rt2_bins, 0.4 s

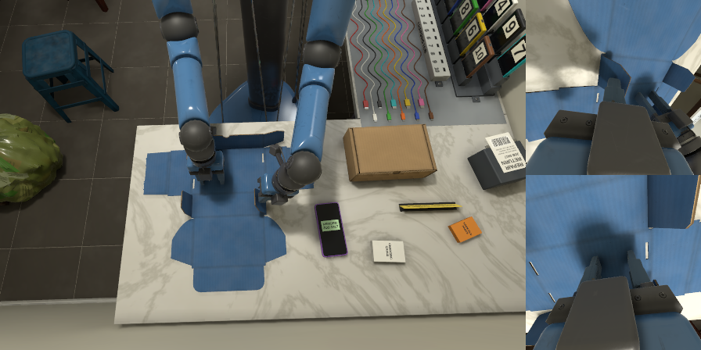R 523 -27 17, 18 5 -98, 25 -97 0, 49. L 554 139 56, 16 -39 -91, 23 -88 42, 0. Base. Camera 741 186 857, -30 -7 -95, -21 98 -1

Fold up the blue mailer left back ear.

0 128 128 128 128 128 128 119 134 107 107 150 143 126 254 128 128 128
